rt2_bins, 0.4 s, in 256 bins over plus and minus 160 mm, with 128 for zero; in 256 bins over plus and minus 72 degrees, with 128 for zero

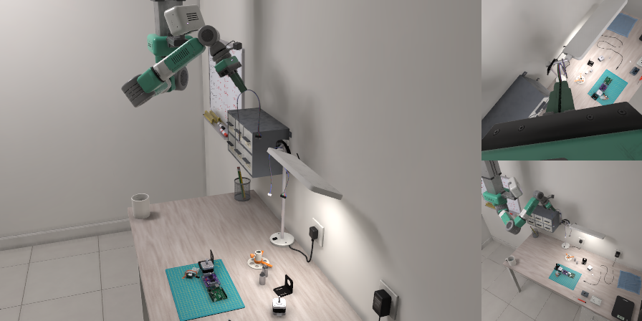R 508 159 648, 39 44 -81, 75 -67 0, 2. Base. Camera 2054 -397 1008, -88 31 -36, 33 94 0

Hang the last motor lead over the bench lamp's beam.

0 157 169 153 126 129 127 244 128 128 128
